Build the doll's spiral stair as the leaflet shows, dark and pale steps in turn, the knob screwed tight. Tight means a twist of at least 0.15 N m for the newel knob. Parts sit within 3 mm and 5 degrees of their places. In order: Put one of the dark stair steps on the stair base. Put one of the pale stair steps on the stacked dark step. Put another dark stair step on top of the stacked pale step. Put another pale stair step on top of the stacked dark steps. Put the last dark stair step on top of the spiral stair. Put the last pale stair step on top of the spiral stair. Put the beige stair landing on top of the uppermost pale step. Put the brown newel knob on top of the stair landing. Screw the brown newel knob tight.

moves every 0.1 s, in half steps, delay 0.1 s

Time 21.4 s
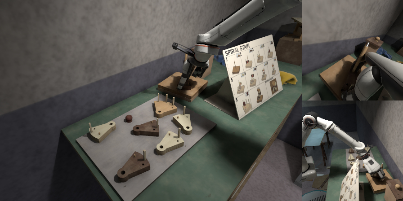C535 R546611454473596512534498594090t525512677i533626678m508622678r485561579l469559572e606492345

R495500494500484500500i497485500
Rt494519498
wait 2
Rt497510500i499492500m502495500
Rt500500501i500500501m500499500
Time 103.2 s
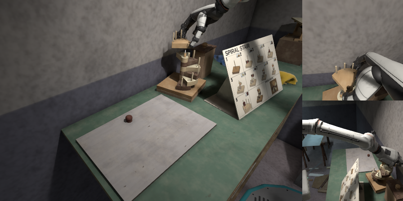C535 R549564475455588488472498596093t521510677i534624678m509624678r485561579l469560572e654484372

R490498488498498501500
R479498478
R478502477498498501500
R484506482
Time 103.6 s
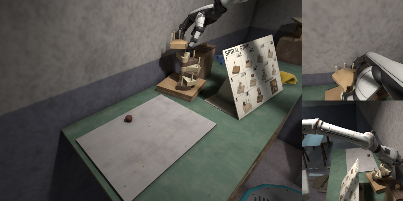C535 R546564472455588487471499596093t521510677i534624678m509624678r485561579l469560572e653484371

R494514490t503528498i499485500m499486499
R500520494
R503524497
R503522500
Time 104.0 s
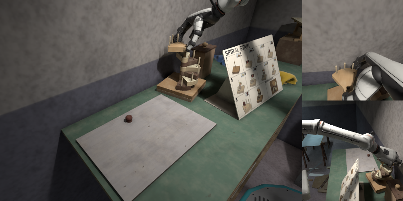C535 R545568470454588487470499595093t522510677i534624678m508624678r485561579l469560572e652485371

R502512499t502529498m500486498
hold
R503498497
Rt500527498i498488500
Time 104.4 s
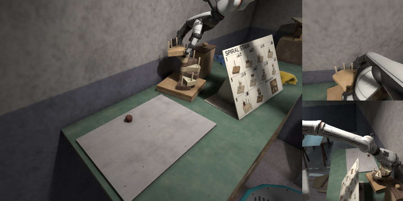C535 R545571470454588487470499595091t523511677i534622678m508625678r485561579l469560572e651485372

hold
Rt500526498
R502498499500498500500
R502506499
R502516499500496500500
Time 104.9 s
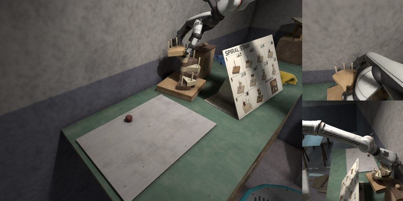C535 R545571470454588487470499595092t522511677i534622678m508625678r485561579l469560572e651485372

R502520499
R503518497t498526498m501486498
hold
R500518497
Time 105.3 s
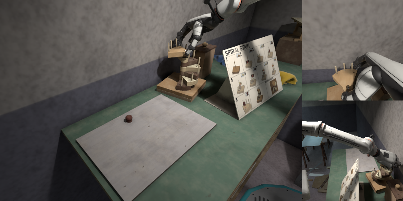C535 R545573470454588486468498595091t523511677i534622678m508624678r485561579l469560572e651486373

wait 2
R503510497
R503504497t496526498m501486498
R502498499
R502494499
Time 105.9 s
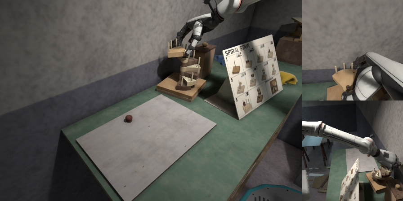C535 R545573470454588486468498595091t523511677i535622678m508624678r485561579l469560572e651486373

R503492497
hold
hold
R507494499501500510500
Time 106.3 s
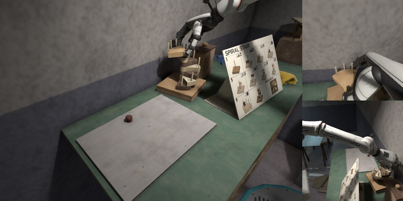C535 R544572470454588486468499595092t521511677i534622678m508625678r485561579l469560572e651486373

R510492497501502517500
R513494500501504517500
R510502499502502512500
R506510500
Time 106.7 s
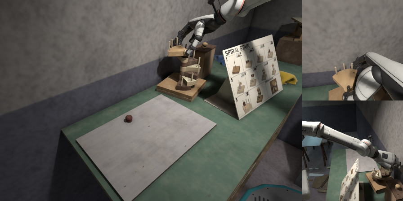C535 R545571470446583488470495595092t520511677i534622678m508625678r485561579l469560572e653484372

R506512500
R504512499
R503506500
hold
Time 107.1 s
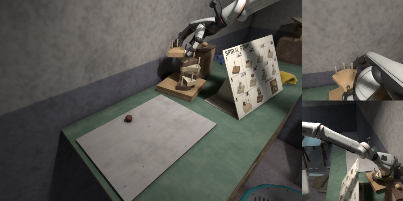C535 R545574470444582488471494595092t521511677i535622678m508625678r485561579l469560572e653485372

R504500499
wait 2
Rt499517499i498492500m501490499
Rt500504500i500498500m500498500
Rt500499500i500501500m500501500
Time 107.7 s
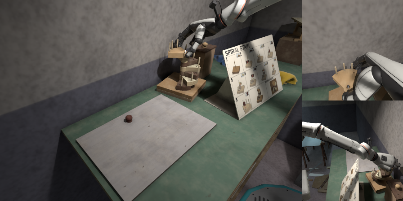C535 R545574470444582488471494595092t521511677i534622678m508625678r485561579l469560572e653485372

Rt499499500i500501500m500501500
Rt499498500i500502500m500502500
Rt499498500i500502500m500502500
Rt499492500i499507500m500507500r500499502l500499502
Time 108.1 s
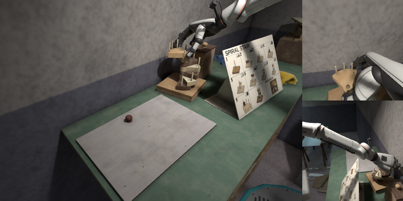C535 R546574470444582488471494595097t521508677i535625678m508627678r485561579l469560572e653485372

Rt500493500i499507500m500505500r501496505l501496504
Rt500496500i499504500m500502500r500498508l501497508
Rr500499505l501499505
R502490499r500500503l501500503
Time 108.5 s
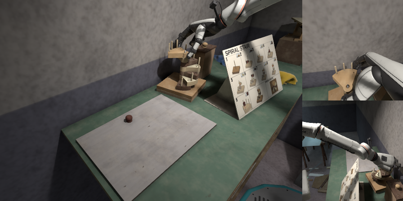C535 R546574470445582488470494595109t521501677i534632678m508633679r486558586l469556578e653485372

R502472499r500500503l501500502
R500446500502498499500t501504500i500498500m501497500r500499507l501499505
R500422503502492493500t501509500i500492500m501491500
R497410503504484486500t500511500i500490500m500489500
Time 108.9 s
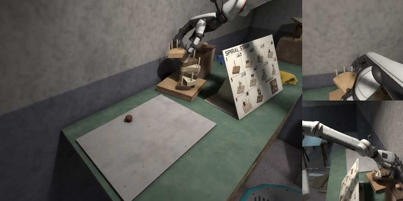C535 R545567470445583488469494595105t521504677i534630678m509630679r486557592l470556583e654484371

R482420481506476482500t500511500i500490500m500488500l500500501
R458442454506470482500t500510500i500490500m500488500
R440470433506468482500t500510500i500489500m500487500
R433488421505466485500t500510500i500489500m500487500
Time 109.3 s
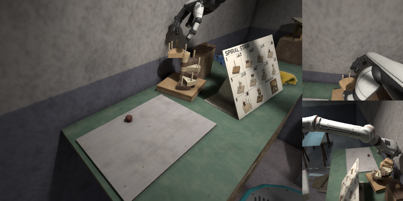C535 R542553466457589483454495589080t521516677i534618678m509616679r486557594l470556584e653484370

R429506416507464489500t500509500i500488499m500488499
R430518418508464491500t500509500i500493500m500494500
R431526419506466492500t500508500i500494500m500496500
R434534420506466492500t500503500i500496500m500498500
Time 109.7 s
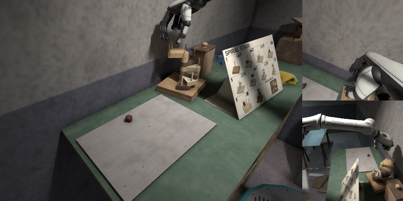C535 R527554449472594479433496574053t521528677i534604678m509601678r486557594l470556585e646487370

R435540421508466494500t500499500i500499500
R434544422506466495500t500504499i500497499m500497499r500501499l501500499
R435548424506466495500t500502500i500499500m500500499r500501500l501500500
R439552428507466496500t500504499i500498499m500498499r500500499
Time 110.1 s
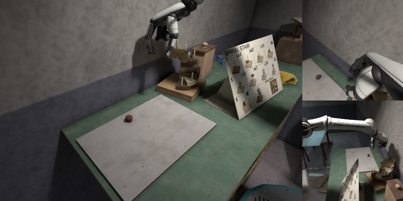C535 R511564430486597479414499551045t521533676i534600678m509598678r486557594l470556584e636492370

R441558427509464498500t500500501i500500501m500501500r500500501
R442562429509464498500
R442564431509466498500t500499500i500501500
R444566435510466499500
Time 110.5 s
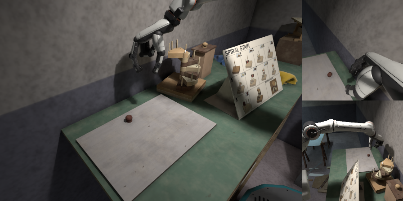C535 R499577414495599484404499526044t521534677i534599679m509599677r486557594l470556584e626500369

R447572435510466499500
R450574438508466501500r500500499
R454578442510464502500
R459578446511466504500
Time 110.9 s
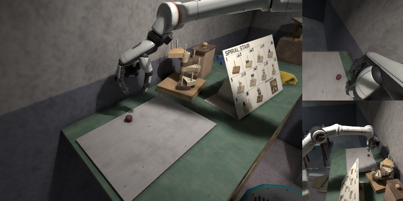C535 R488591402500600490400501504045t521533676i534600678m509599677r486557594l470556585e614512368

R470576452511470504500
R480564464511478504500
R493536482505488503500
R499510496
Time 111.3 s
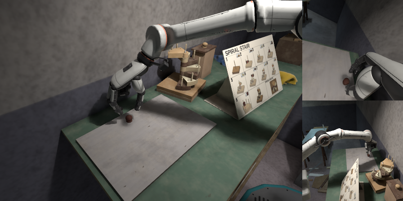C535 R481607392501600500402501481045t521533676i534600678m509599677r486557594l470556584e607522366

R503498503500500503500
hold
hold
hold
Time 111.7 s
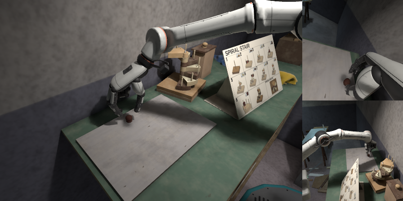C535 R481609392500600500402500479045t521533676i534600678m509599677r486557594l470556584e606523366

hold
hold
R503496503
hold
R504498502
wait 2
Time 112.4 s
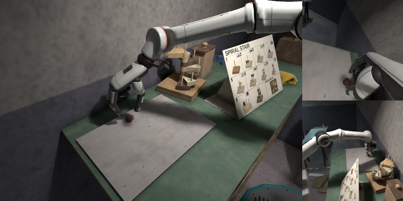C535 R481609392500600500402500479045t521533676i534600678m509599677r486557594l470556584e606523366

R501520502
R501542502
R503546500
R503532500
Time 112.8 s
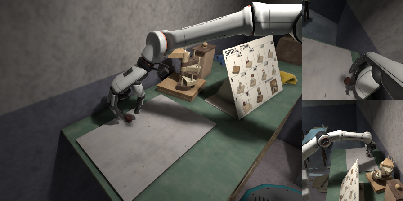C535 R481614392500600500402500479045t521533676i534600678m509599677r486557594l470556584e606525367

R503514500
R504506499
R503498500
Rt500502500i500498500m500498500
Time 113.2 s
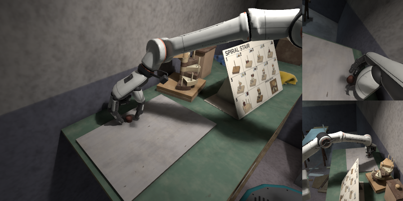C535 R481618392500600500402500479045t521533676i534600678m509599677r486557594l470556584e605526367

Rt500507500i500493500m500493500
Rt500511500i500489500m500489500
Rt500510500i500489500m500489500
Rt500509500i500490500m500496500
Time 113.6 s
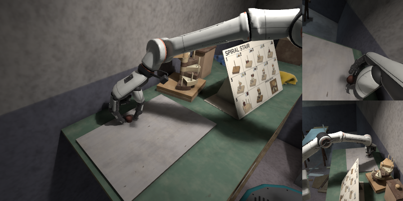C535 R481618393500600500402500479031t521540676i534593678m509592678r486557594l470556584e605526367

Rt500497500i500496500m500501500
Rt501512496i499495498m500494497r500500498l500500499
Rt503525491i498490496m499487495r500500496l500500496
Rt502520494i498493497m499491497r500500496l501500496
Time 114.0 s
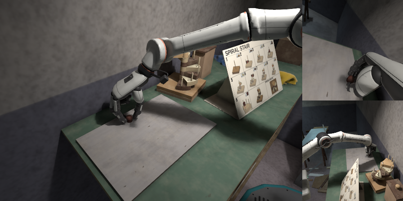C535 R481618392500600500402500479025t521542677i534587678m509589678r486557594l470556584e605526367

Rt502520494i498491497m499491497r500500496l501501496
Rt502523493i498488496m500489496r500500496l501501496
Rt503525492i498487496m500488495r500501496
R503492500t503526492i497486496m500487495r500501496l500501497
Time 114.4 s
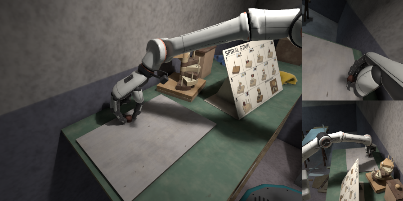C535 R481619393500600500402500479020t522546675i534587678m508587677r486557588l470557579e605526367

R503466500i497486495r500501496l500501497
R503434500r499501496l500501497
R503406500t503527490i497484495m500486494r499501497l500501497
R503402500i497485495r499501497
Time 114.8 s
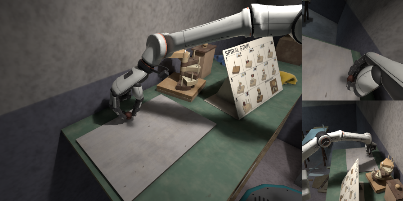C535 R481612392500600500402500479019t522546676i534587678m509586677r486558583l470558575e606523367

R501434502499500498500t503532488i497483494m499485493r500502498l500501498
Rt503535486i497481493m499483492
R503500500t504537485i497480493m499482492r500502499
Rt503530488i497484494m500485493r499502499
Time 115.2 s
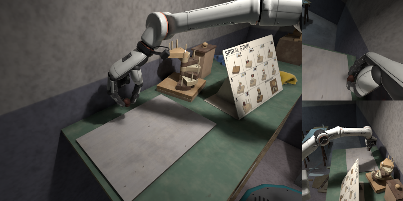C535 R481598393500600500402500479019t522547676i534587678m508586677r486560580l469559572e608520366

Rt502524492i497487496m500488495
Rt502523492
R507494505i497488496
R533476530500496500500t502522493
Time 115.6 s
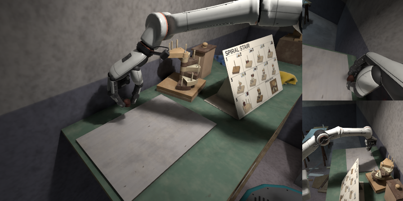C535 R481598392500600500402500479019t522546676i535587678m509586677r485561579l469559572e608520366

R561456556498494501500
R572442570497494500500t502526491i497486495m499487494
R575442570t503530489i496484495m499485494
R574446568499496498500t503534487i496482494m499484493
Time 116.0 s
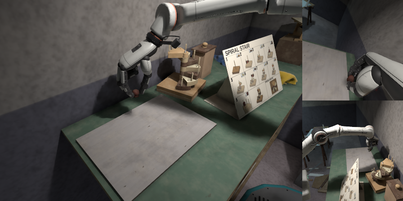C535 R489592401499600500403499477019t522546676i534587678m509586677r485561579l469559572e614513370

R574446568499494498500t503534486i496482493m500483492
R572448570
R574450571499496498500t503533487
R575452573499496498500
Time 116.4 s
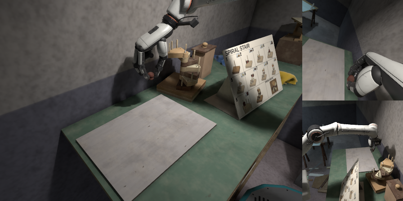C535 R506580417499600499404499473018t522547676i534586678m508586677r485561579l469559572e623505375

R575454573500496497500
R575456576500496497500
R575458576
R576462577499496498500t503532488i497483494m499484493
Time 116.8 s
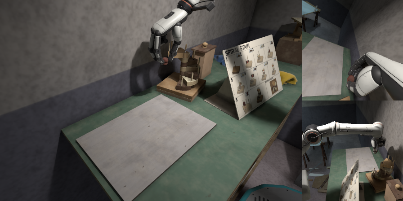C535 R522570433499600500404499470018t522546676i534586678m509586677r485561579l469559572e631502380

R576464577
R576470580500496497500
R572478578
R561494569500496497500
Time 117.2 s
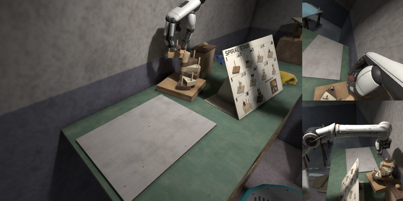C535 R538563450499600500405499468018t522547676i534586678m508586677r485561579l469559572e636504388

R547508552
R527510529
R511504509t502528490i497485495m501486494
Rt501522493i497488496m501489496
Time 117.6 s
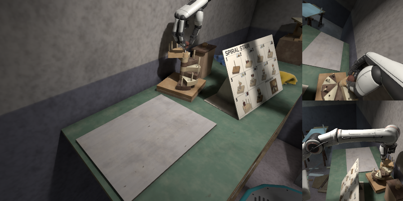C535 R547563462499600500406499466018t522547676i534586678m508586677r485561579l469559572e638510395

Rt501521494
R503498497t501521493i497488496m500489495
Ri498489496
hold
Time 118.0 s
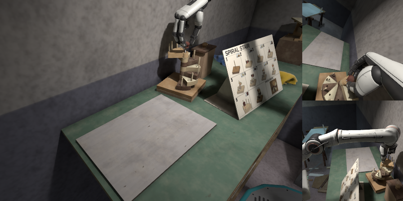C535 R548563462500600500406500466019t521545676i534586678m509586677r485561579l469559572e638511395

hold
Rt502524492i497487496m499489495
Rt502525492m499488495
R500498494t502525491
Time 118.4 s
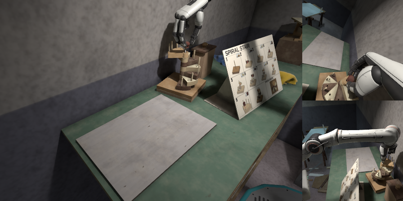C535 R548563462500600500406500466019t521546676i534586677m509586677r485561579l469559572e638510395

hold
hold
hold
R499504496
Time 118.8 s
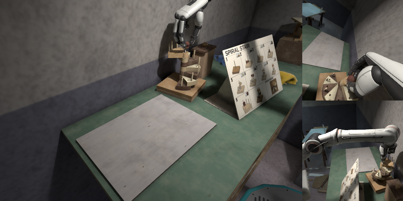C535 R548563462500600500406500466019t522546676i534586678m508586677r485561579l469559572e638510395

R496510493
R498510491
R502506496
R502504499
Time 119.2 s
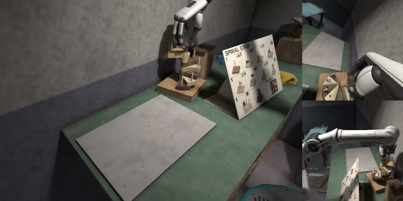C535 R547565461500600500406500466019t522546676i534586678m508586677r485561579l469559572e638509394

R502506499
hold
R500500497
R502500499
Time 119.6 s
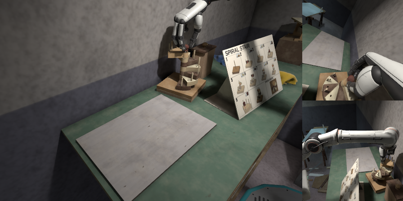C535 R547567461500600500406500466019t522546676i534586678m508586677r485561579l469559572e638509394

hold
hold
hold
Rt501525492i497486495
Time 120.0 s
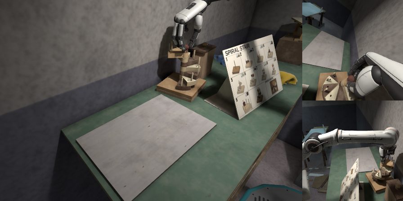C535 R547567461500600500406500466019t522546676i534586678m508586677r485561579l469559572e638509394

hold
hold
R502502496
R502506496
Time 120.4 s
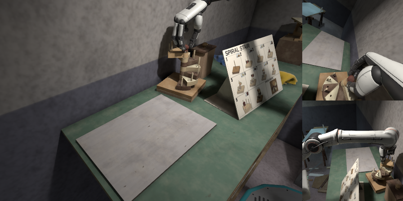C535 R547567461500600500406500466019t521546676i533586678m508586677r485561579l469559572e638509394

R502506499
R502506499500504500500t502522493i498488496m500489496
R502504496500524500500t501519494i498489496m500491496
R502500493500546500500t502517495i498490497
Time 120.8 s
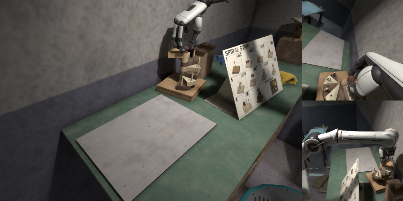C535 R547569462500600500405500470019t520546676i534586677m508586677r485561579l469559572e638509394

R502500493501562502500t503519495
R502498493503570500500t505521493i498489496m500488495
R503498495503570500500t505521494m500489496
R502498493503566500500t505519494i498490496
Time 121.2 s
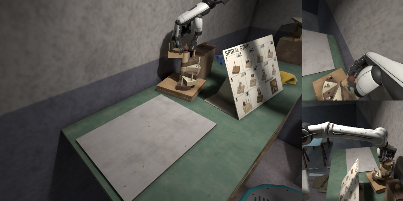C535 R547569461500600499401501516019t519546676i534586677m508587677r485561579l469559572e644495383

R502498493503560500500
R502498493503556500500i497489496m500488495
R502496493503554497500
R502496493503552497500t504520494i497487496m500487495
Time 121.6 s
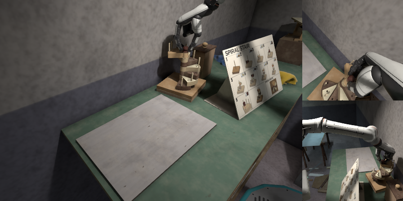C535 R547569461499600499418500557019t520547676i534587677m508587678r485561579l469559572e647488373

R500496494502550499500t504521493m500487494
R500496494502552499500
R500496494503556497500
R500496494503560497500
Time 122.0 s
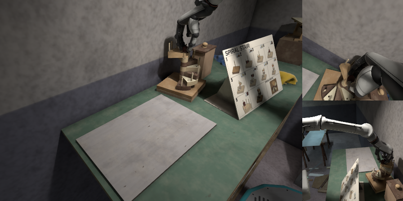C535 R547569461499600499446501584019t521547676i534587678m508587678r485561579l469559572e646486369

R500496494503564497500
R500496497502574496500
R500494497500582497500
R499494498500584497500
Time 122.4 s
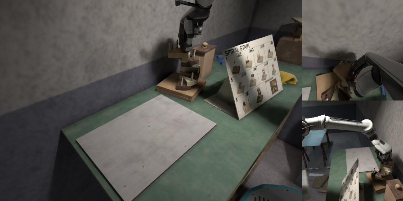C535 R546569461499600499495501600019t521547676i534587678m508587678r485561579l469559572e639489368

R500494497502578496500t502518495i498487496m500488495
R500494497502570496500t501508498i499495498m500495498
R500494497500560497500t499500500i500501500m500501500
R502494499499538498500t500499500m500501500
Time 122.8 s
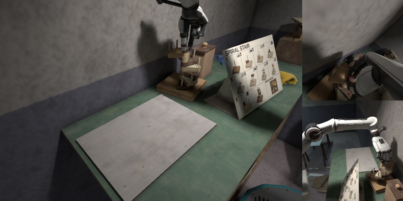C535 R546569461499600500544500590020t522546676i534588678m508588678r485561579l469559572e624503373

Rt500498500i499501500m500501500
R503496497500504497500t501498500i499502500m500501499
Rt500496500i500504500m500504499r500500501l500500501
Rt500495500i500505500m500506499r500499502l500499502
